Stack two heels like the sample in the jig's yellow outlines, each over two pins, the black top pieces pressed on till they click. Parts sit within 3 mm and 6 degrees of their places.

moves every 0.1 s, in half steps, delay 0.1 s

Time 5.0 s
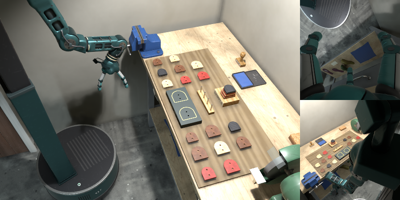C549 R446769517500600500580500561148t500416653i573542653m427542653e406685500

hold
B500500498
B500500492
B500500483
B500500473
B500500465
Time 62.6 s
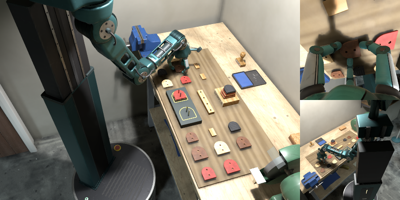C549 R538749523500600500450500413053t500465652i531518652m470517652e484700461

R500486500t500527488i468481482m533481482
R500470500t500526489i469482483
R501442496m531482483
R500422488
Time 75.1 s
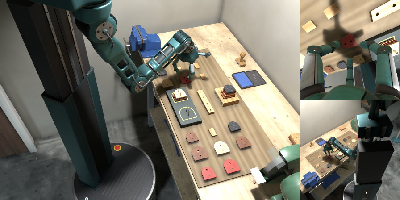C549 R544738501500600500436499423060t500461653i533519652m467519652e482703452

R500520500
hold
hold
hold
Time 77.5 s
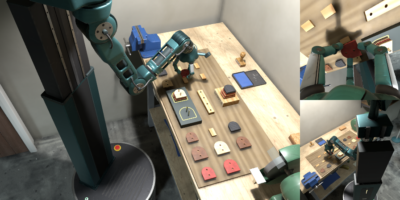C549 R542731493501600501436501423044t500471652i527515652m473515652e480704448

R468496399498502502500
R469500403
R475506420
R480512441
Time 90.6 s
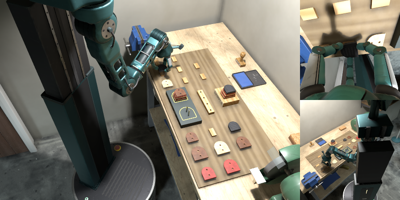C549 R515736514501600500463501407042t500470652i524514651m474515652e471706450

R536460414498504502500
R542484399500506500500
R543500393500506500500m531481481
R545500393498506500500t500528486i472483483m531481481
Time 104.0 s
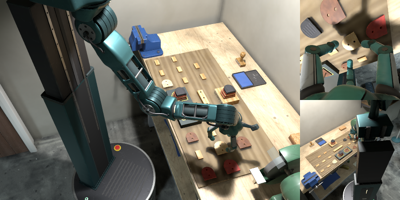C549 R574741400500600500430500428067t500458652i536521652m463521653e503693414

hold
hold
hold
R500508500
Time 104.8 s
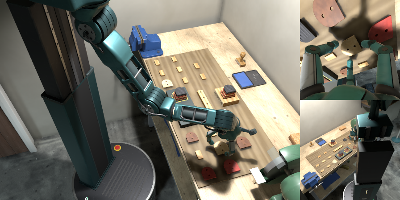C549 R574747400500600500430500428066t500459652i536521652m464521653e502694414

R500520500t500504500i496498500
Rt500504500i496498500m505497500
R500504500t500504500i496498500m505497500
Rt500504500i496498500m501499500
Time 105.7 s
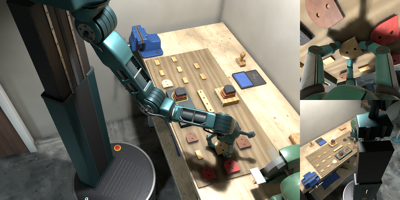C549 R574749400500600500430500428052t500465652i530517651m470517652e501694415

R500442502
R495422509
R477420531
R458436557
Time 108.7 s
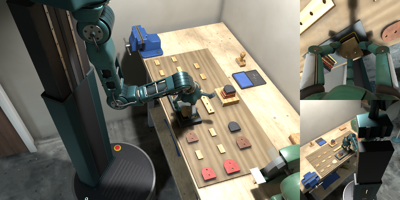C549 R541743443500600500431500428055t500464652i531518652m469518652e467708434

R500506500t500499500i501500500m499501500
Rt500498500i501501500m499501500
Rt500497500i503501500m497501500
R500500500t500497500
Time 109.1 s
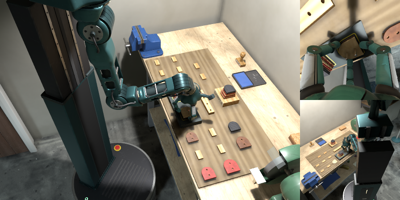C549 R541744443500600500431500428059t500461652i532519652m468519652e467708434

Rt500499500m497502500
hold
R500490500
R500478500
R503454496i501500500
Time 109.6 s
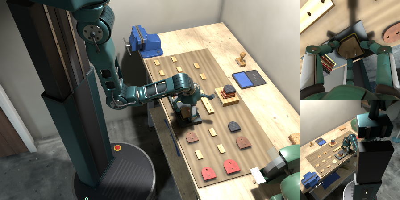C549 R541743443500600500431500428063t500460652i534520652m465520652e467708434

R505432493t500499500
R521436467i501501500
R539460435
R555484411
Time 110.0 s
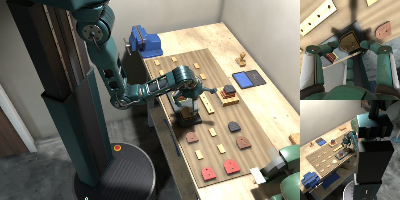C549 R544731439501600500431500428064t500459652i535520652m465520652e476706432

R560496401
R560500399
R560500401
R558500403
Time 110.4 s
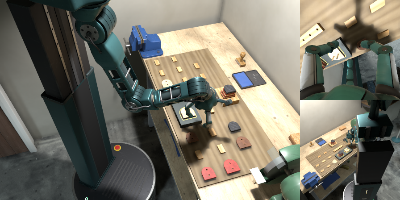C549 R556730419500600500431500428065t500459652i535520652m465520652e489702423

R558502403
R560502401
R560500401
R558500403
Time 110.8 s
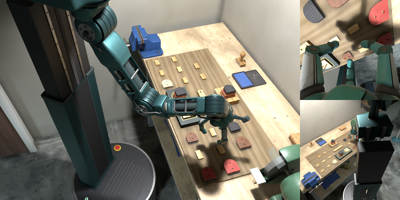C549 R568731399500600500431500428065t500459652i535520652m465520652e501693412

R558504405
R547522422
R534544442
R519554468
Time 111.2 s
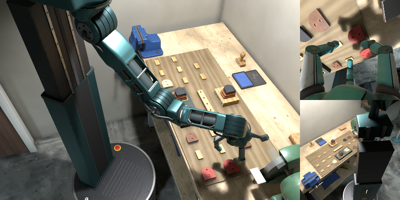C549 R578734382499600500431500428065t500459652i535520652m465520652e511681402

R508546487
R502530498
R500514500
R500504500
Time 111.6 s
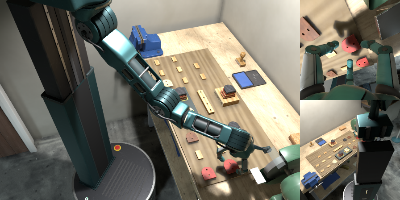C549 R580742378500600500431500428065t500459652i535520652m465520652e512680400

hold
hold
R500508502
R500514502
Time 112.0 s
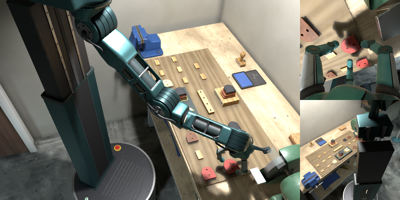C549 R580742378500600500431500428065t500459652i535520652m465520652e512680401

R498526502
R498532502t500502500i498499500m502499500
R498530502t500504500i496498500m504498500
R500520500t500504500
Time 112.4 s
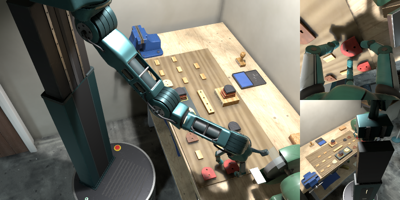C549 R580748379500600500431500428061t500461652i534519652m466519652e512679400

R500510500t500504500i497498500m504498500
Rt500504500i497498500m504498500
Rt500504500i497498500
Ri495497499m505497499
Rt500514496i482490494m518490494
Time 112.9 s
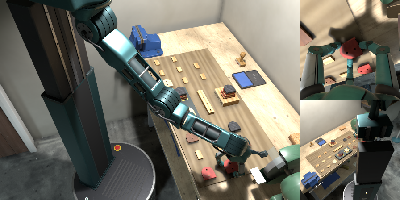C549 R580749379500600500431500428052t500465652i530517652m470517652e512679400

R500498500t500523491i471483486m529483486
R500488500t500527488i468482483m532481482
R500472500
R500446502
R495424507
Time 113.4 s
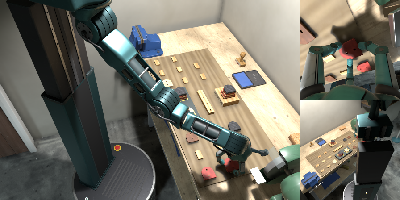C549 R580744379500600500431500428050t500467652i528516651m471517652e512680401

R482420530t500525489
R466434556
R452460582
R444484595
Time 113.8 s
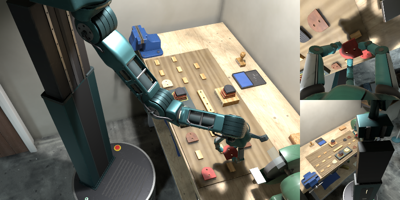C549 R574730388501600499431500428050t500467652i528516651m471517652e505689408

R440500601
R440502601
R440502599
R440502599502498502500
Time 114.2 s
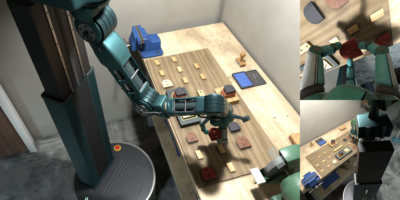C549 R562730409501600499431500428050t500467652i528516651m471517652e494699420

R440502599
R442500599
R442500599
R445500593
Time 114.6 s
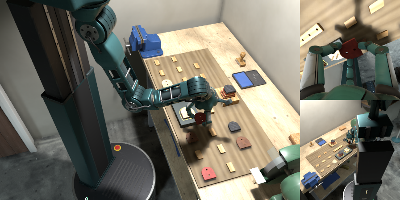C549 R550730429500600499431500427050t500467652i528516651m471517652e482705429

R452504580
R463508562
R477518537
R489524519
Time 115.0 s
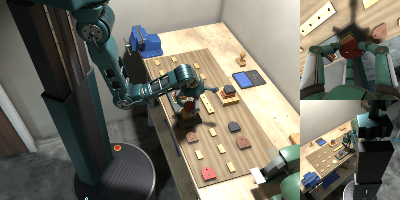C549 R542733443500600500431500427050t500467652i528516651m471517652e473707433

R497522506
R500512502
hold
hold
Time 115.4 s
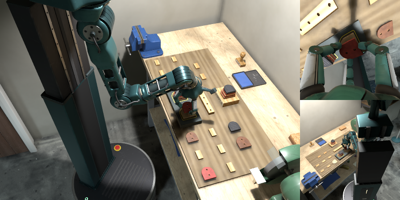C549 R542735443500600500431500427050t500467652i528516651m471517652e471707434

hold
R500506498500498500500
R500514498
R500522498i470483484m532480482
R500528500t500519493i476487489m525485488
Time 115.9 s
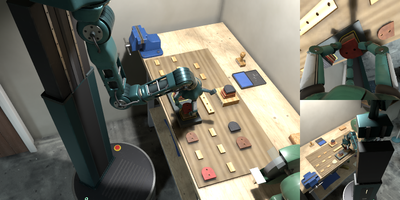C549 R542737443500600500432500427050t500467652i528516651m471517652e470707433

R500530500t500507498i492495497m509494497
R498528500t500499500i501500500m499500500
R498516500t500499500
Rt500499500i501501500m499501500
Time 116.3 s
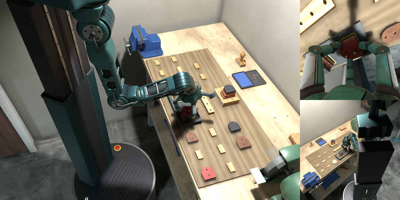C549 R541743443499600500432500427054t500464652i530517652m469518652e468708434

Rt500498500i501501500m499501500
Rt500497500i503502500m497502500
Rt500497500
hold
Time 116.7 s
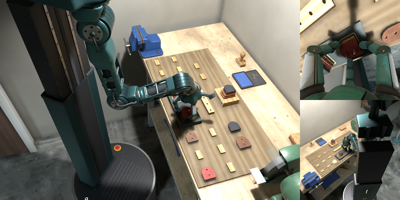C549 R541743443500600500432500427061t500461652i533519652m466519652e468708434

Ri502501500
R502492500
R502478500t500499500m499500500
R507454495
R514434490
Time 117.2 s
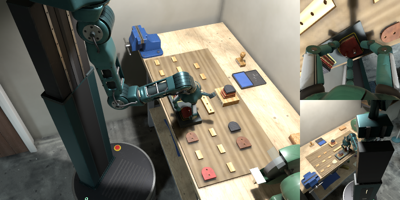C549 R542740443500600500432500427063t500460652i534520652m466520652e470707433

R540442473
R571470455
R593494440
R600500435500502500500
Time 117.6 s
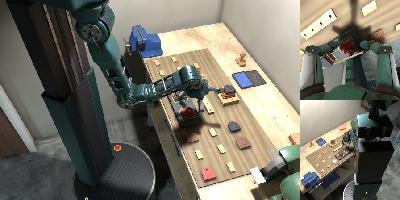C549 R552730436500600500432500427063t500460652i534520652m465520652e485704430

R600500437
R598500437
R598500437
R598500437
